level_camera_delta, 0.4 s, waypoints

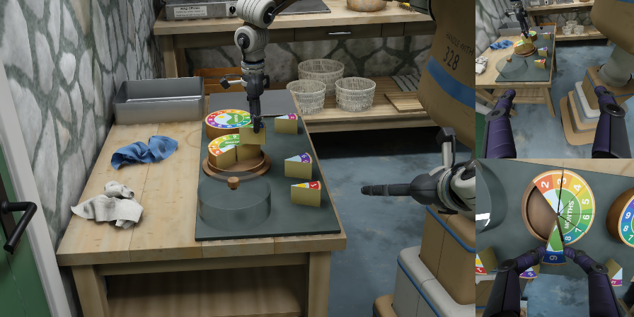R 21 571 1249, 0 100 0, -11 0 99, 25, tips 0 -21 146, 0 21 146. L 269 459 725, -10 51 85, 99 4 10, 126, tips 0 75 146, 0 -74 147. Base. Camera 707, -2 47 88, 100 4 0

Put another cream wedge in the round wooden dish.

R499500502500500500485t500509497i500487496 L500500500500500500500 B500500500
